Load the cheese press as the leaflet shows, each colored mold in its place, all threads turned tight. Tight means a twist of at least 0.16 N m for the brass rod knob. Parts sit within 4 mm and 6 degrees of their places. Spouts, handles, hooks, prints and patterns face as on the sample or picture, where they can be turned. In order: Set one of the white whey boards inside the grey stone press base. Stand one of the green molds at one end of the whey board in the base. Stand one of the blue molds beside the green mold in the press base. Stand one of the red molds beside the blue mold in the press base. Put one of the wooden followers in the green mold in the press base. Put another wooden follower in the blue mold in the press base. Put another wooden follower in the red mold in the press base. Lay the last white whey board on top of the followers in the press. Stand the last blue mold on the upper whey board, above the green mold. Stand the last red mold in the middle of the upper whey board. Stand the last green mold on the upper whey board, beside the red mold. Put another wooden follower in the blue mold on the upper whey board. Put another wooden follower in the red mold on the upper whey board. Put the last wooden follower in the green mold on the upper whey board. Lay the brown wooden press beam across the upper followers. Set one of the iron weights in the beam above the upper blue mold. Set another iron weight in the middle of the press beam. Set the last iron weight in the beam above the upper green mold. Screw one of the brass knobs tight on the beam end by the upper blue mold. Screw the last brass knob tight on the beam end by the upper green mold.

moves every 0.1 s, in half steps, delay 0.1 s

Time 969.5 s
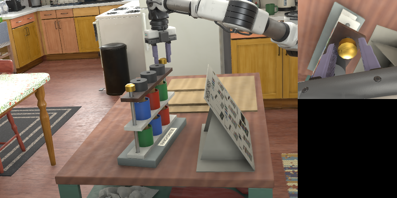C518 R505594643501600501593499536039e565545577

hold
R500500500500512500500
R500500500500538500500
R500500500500568500496
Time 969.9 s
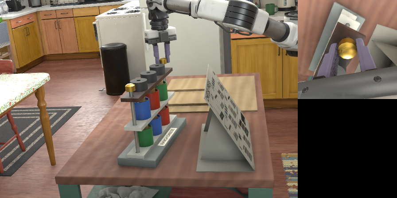C518 R505594643501600501595499531031e565545577

R500500500500594500500
R500500500500608500500
R500500500500614500500
R500502500500616500500
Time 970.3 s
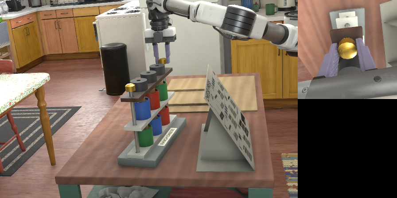C518 R505594643501600501594499466031e563549576

R500502500500618500500e487534499
R500502500500618500500
R498502501500616500500e494514502
R498502501500604500500e502494499
